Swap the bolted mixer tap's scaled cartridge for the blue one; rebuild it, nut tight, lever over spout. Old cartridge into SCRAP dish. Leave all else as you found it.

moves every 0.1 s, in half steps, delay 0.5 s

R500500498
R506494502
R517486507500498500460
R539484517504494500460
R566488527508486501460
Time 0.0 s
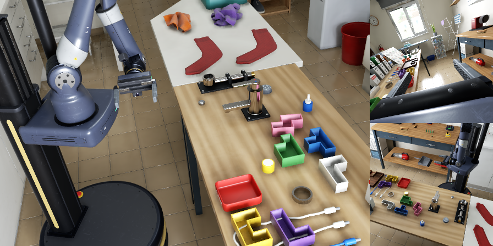C537 R442684518509509401400501491110e423595571

R581492534512478503464
R581494534514472503500
R579498534514468503500
R579500534516466505500
R579502534517466507500
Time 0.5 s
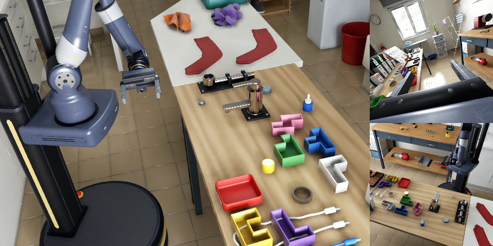C537 R451682521514512402401501486089e420593571

R579502534517466507500
R577504536515468509500
R577504536515468509500
R575504536515466509500
R575506536513466511500
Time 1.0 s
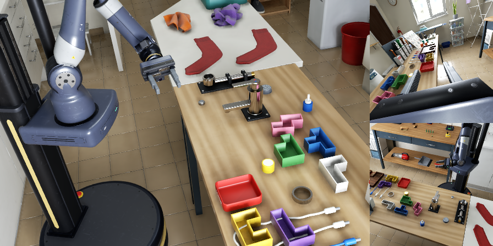C537 R475682532543528414410501456062e413590569

R575506538513466513500
R573508538513468513500
R571508537511468513500
R573510536511466513500
R573510536511466513500
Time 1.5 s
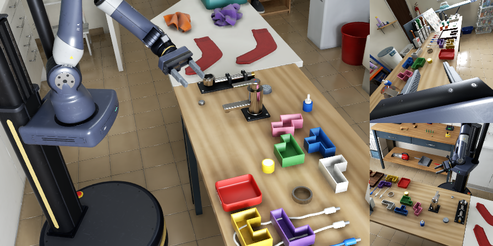C537 R494683541561542432426500433062e412589567

R571510537509468515500
R569512537507468515500
R567512537507468515500
R567514537505468516500
R571516537503470516500
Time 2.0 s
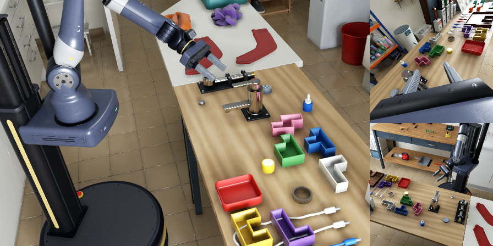C537 R515686552571556458449500414062e416590564

R569518535503474514500
R561522531503480508500
R542522521502488504500
R523520512
R508512505
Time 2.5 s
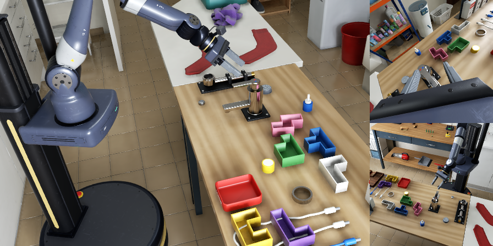C537 R534690562570569482475500403062e426596563

R500506502
R498500498500500500500
hold
hold
hold
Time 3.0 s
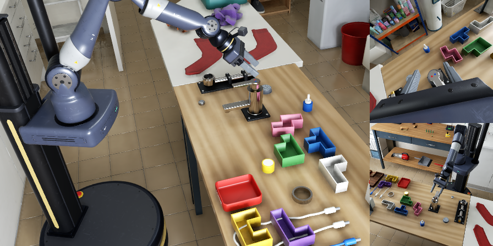C537 R545696567569572490485500401062e436603564

hold
hold
R496496498
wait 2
R498498498
hold
R498500498
R498510500
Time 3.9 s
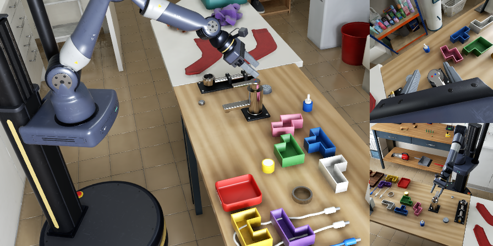C537 R545696567569572490485500401062e435603564

R498524500
R498534502
R496540504500502500500
R496542502
R498536500
R500526498
R498518498
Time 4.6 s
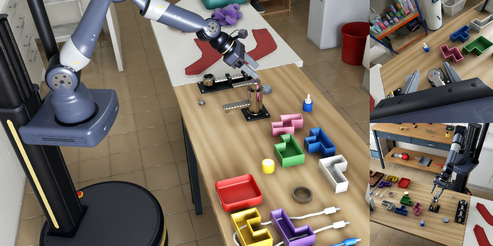C537 R545699567569572490485500401062e438605565

R498508498
hold
hold
R498498500500500500460
R498498500500500500460
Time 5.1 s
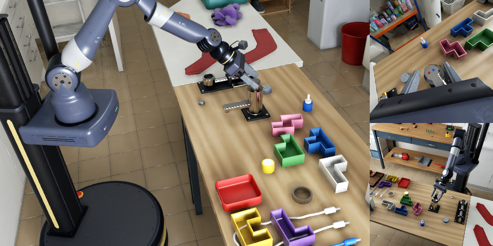C537 R545709568568572489484500401062e442609566

R498498498500500500460
R498498498500500500460
R498498498500500498460
R498498498500500498490
R498496498500500500490
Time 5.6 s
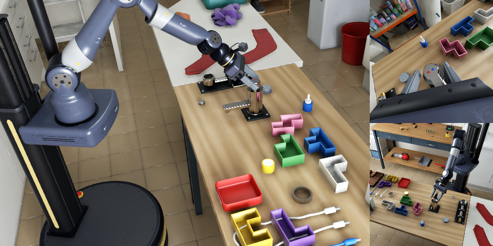C537 R545710568568572489484500401051e442609566

R498486498500500500490
R496472498
R496456498
R494444500
R487468509
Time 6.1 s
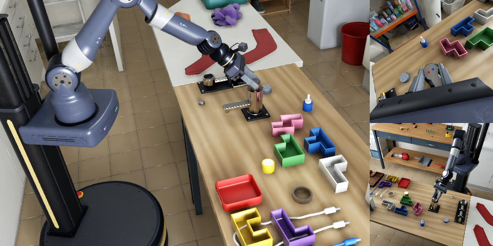C537 R545710568568572489484500401037e442609566

R477484518500500498500
R464504527502500494500
R455524536501502492500
R455538538501502490500
R460544531501502490500
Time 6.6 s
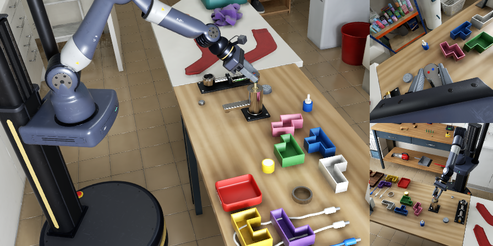C537 R543701570569572489484500401037e438605566

R464548527503502492500
R466560527503502490500
R470576526503502486500
R476584524503502486500
R481582518505502488500
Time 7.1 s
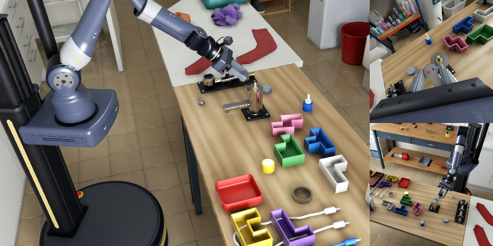C537 R532710578574566489483502401037e436604571

R489570509503502490500
R494556504
R498538500
R498524498
R498512498
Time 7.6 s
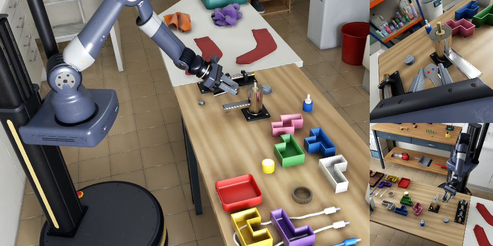C537 R526729584580559488482506402037e445616579

R498504498
hold
hold
R498500498502500500525
hold
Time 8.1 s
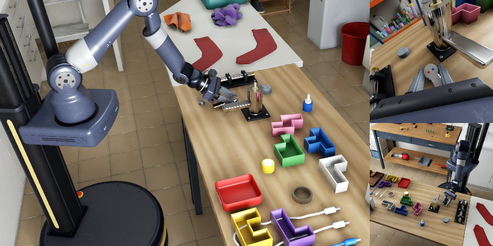C537 R525739585581557488481507402037e451625582

hold
hold
hold
hold
R498494498
R498482498
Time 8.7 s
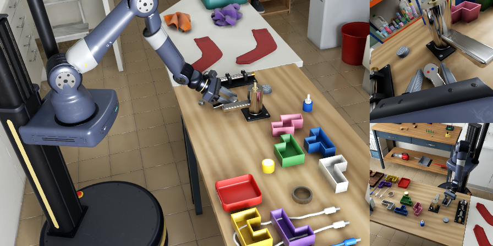C537 R525739585581557489481507402055e451625582

R500466498500500500517
R500444498498502500500
R504422494
R511412485496504502500
R520410472496506504500
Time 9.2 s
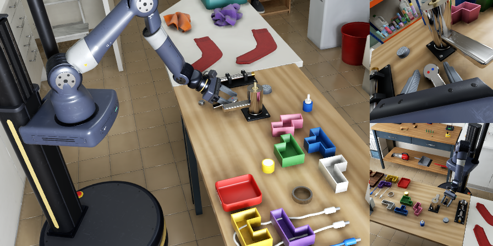C537 R525738585581557489481507402062e450624582

R535418463496508506500
R550432452496508504500
R558460447496506504500
R558486445496506504500
R547510456496504504500
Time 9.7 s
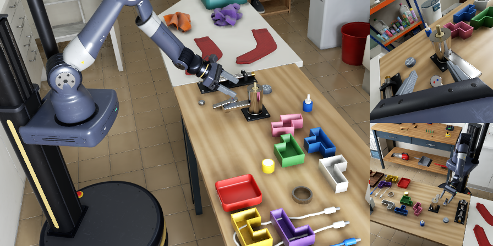C537 R528718582580558485478505402079e440610577

R530528472498502502500
R513536487
R504536496
R498528498
R498520498
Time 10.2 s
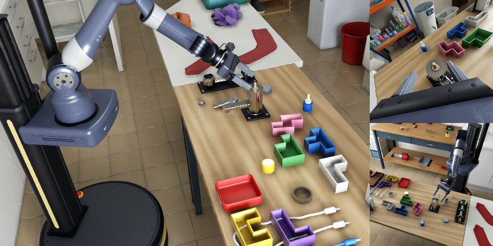C537 R544711569576562479473500404079e442610570

hold
hold
hold
hold
hold
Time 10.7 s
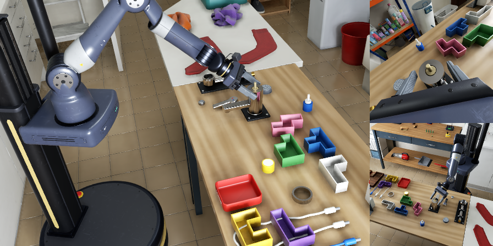C537 R545719568576561478472500404079e448616570

R496498498500500500460
R496498498500500500460
R496498498500500500460
R498498498500500500460
R498498498500500500460
R498496498500500498490
R498484498500500498490
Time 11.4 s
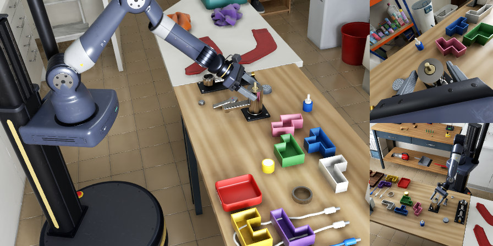C537 R545719568576561478472500404067e448616570

R498470498500500500490
R498458498
R498448498
R496436498
R496432496
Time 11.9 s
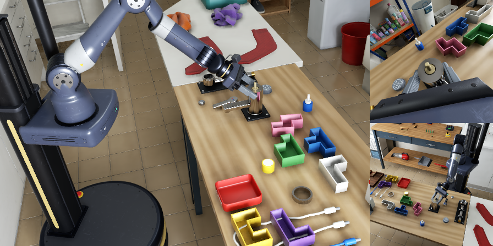C537 R544718568576561478472500404057e447616570

R493442487500502500500
R486460473
R476486450500504500500
R466508428500506500500
R463530417500508500500
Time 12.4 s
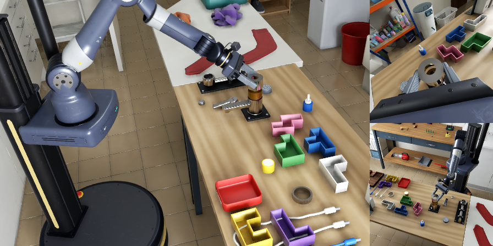C537 R544704568576561478473500404057e440608569

R461544415500508498500
R461558417500508498500
R464564423500508500500
R468572430500510500500
R471578436500510500500
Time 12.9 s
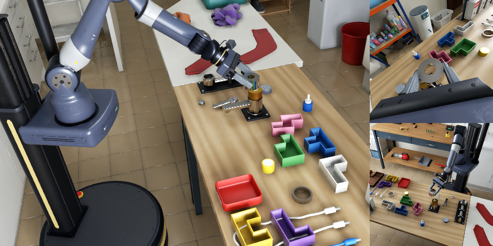C537 R538702553575561475468500405057e436603562

R476582452500508500500
R483578465500506500500
R488566479
R495550490500502500500
R498534496
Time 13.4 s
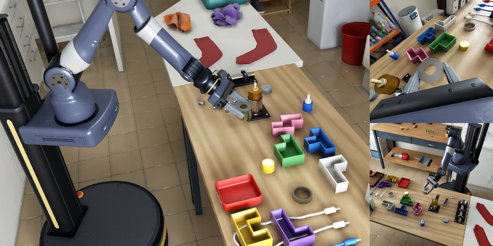C537 R528723532572561468460500408057e444611553

R498522498
R498508500
R498502500
hold
hold
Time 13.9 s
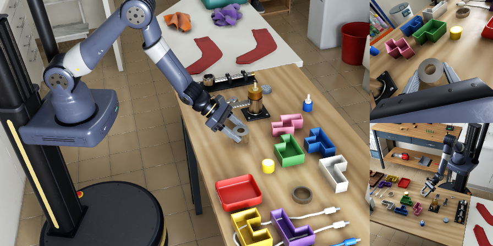C537 R527737528571561466458500409057e453622550

R498502500500500500522
hold
hold
hold
hold
hold
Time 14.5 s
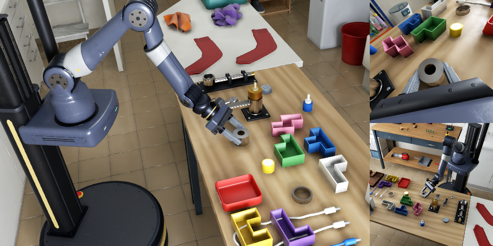C537 R526739528571561467458500409061e453623550

R498490498
R498474498
R498456500506504498500
R498442504516512497500
R501440508534528493500
R503454514553546488500
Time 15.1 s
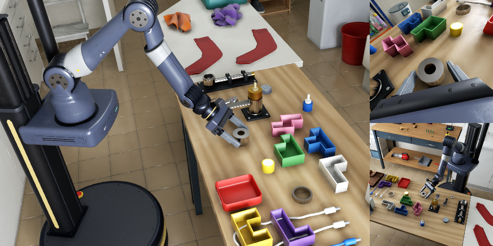C537 R527738528572561466458500409079e453623550

R505468518567558485493
R505476518571564484500
R503480516567564485500
R503484518565566485500
R505484518563568487500
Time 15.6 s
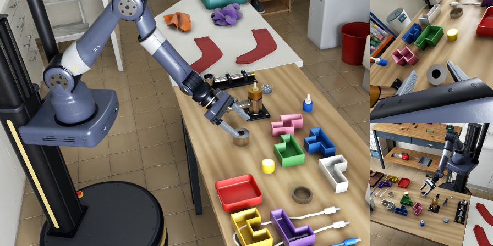C537 R527725529568565467441523423079e445612552

R506484520563572489500
R506484522563574489500
R506486524559576489500
R506488524558578491500
R504488522556578492500
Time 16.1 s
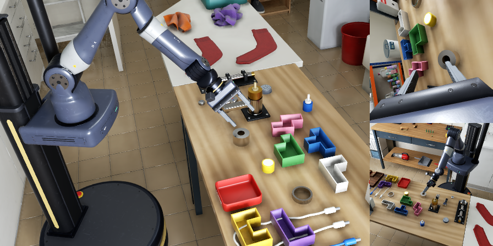C537 R529720534559575472421561497072e442608553

R506488522554580492500
R506488524552582494500
R506488524550584494500
R508488523546584496500
R508490523544586497500
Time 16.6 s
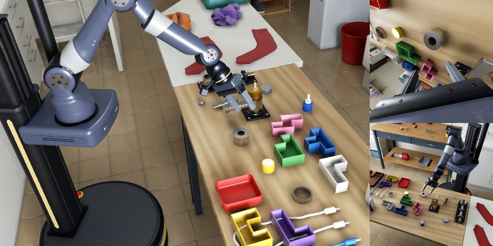C537 R532716541548585477456546577072e441608555

R508490523542588497500
R508490523538588499500
R508490525536590501500
R508492525534590501500
R508492525532592501500
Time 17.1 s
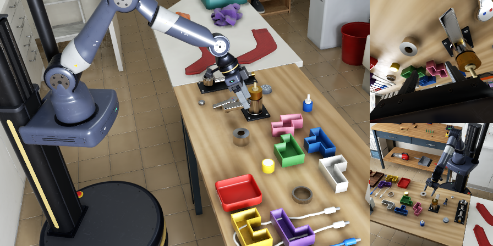C537 R534714547536592483532505595072e443610557

R508492525530592502500
R506494526526594504500
R508494525525596506500
R508496525521594506500
R508498525519594509500
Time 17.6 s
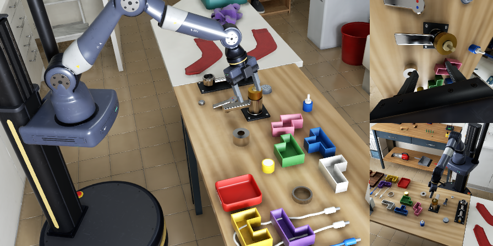C537 R537712554523597489592482536072e448615559

R508500525517594509500
R510506527513592509500
R510516529511584509500
R510528525507566508500
R505540514502534504500
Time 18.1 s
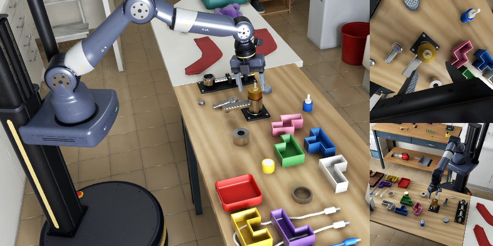C537 R539711562510599495585489449072e454623560

R500540504502510502500
R498530498
R500516498
R498506498
hold
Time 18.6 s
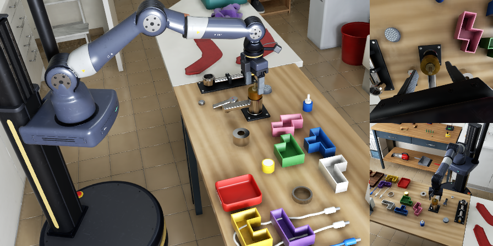C537 R542717568500600499537499407072e460635563

R498498498
hold
hold
R498496500500500500460
R500496500500500500460
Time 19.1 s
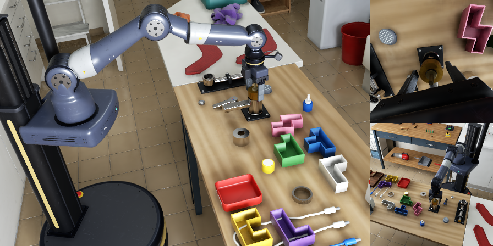C537 R542722568500600500536500407072e461637562

R500498498500500498460
R498498498500500500460
R496498498500500500460
R498498498500494500490
R498498498500464500490
R498498498500428500490
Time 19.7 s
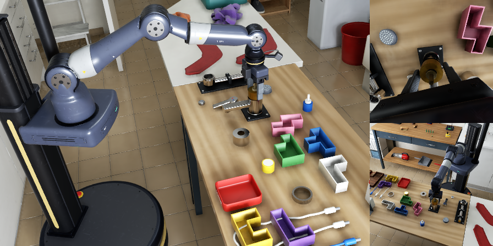C537 R543722568500600500536500407051e461638563

R498496498500404500500
R498496498498394500500
R498496498498390500500
R496496498498388500500
R496496498498388500500
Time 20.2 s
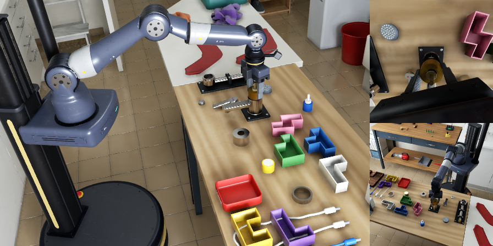C537 R543722568500600500560500420050e461638562

R496496498498388498500
R496496498498388498500
R496496498498388498500
R496496498498388498500
R496496498498388498500
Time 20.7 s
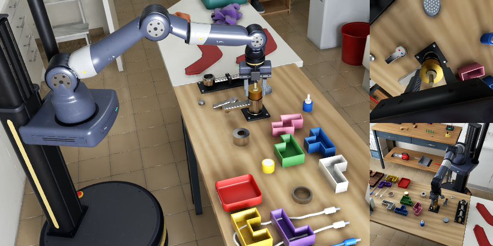C537 R543722568500600501600500510050e461638562

R496496498498386498500
R496496498500388500500
R496496498498388500500
R496496498498388500500
R496496498498388500500
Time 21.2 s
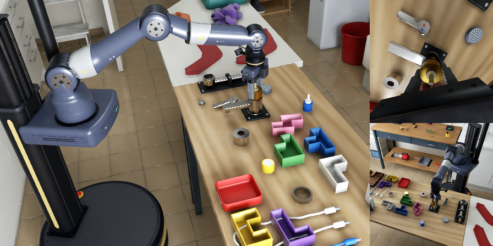C537 R543722568500600500542500591050e461638562

R496496498498388500500
R496496496498388500500
R496496496498388498500
R496496496498388498500
R496496496498388498500
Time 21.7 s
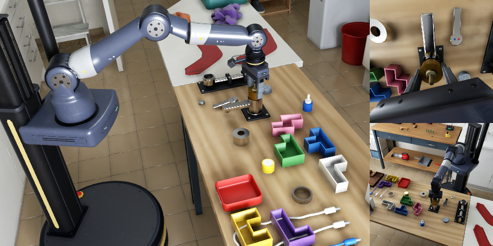C537 R543722569499600501434499575050e461638562

R496496496498388498500
R496496496498388498500
R498496496498388498500
R498496498498390498500
R498496498498398498500
